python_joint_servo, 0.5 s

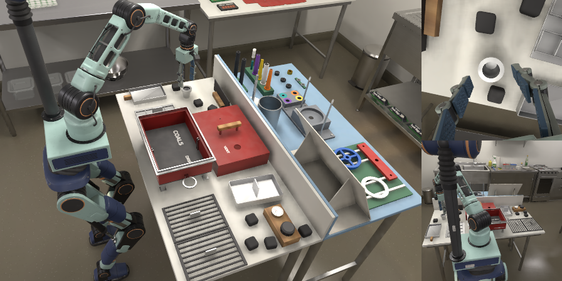R joints -32 45 -3 78 2 58 89, 542 292 904, 0 -1 -100, -87 -50 0, 72. Torso joints 337. Base. Camera 54 -1099 1940, 30 65 -70, 93 -37 6
arm.servo_j([-0.554, 0.782, -0.054, 1.358, 0.037, 1.006, 1.548])
arm.gripper.move(0.072)
torso.move(0.337)
base.move(0.000, 0.000, 0.000)

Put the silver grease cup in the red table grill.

arm.servo_j([-0.550, 0.831, -0.049, 1.385, 0.047, 0.924, 1.540])
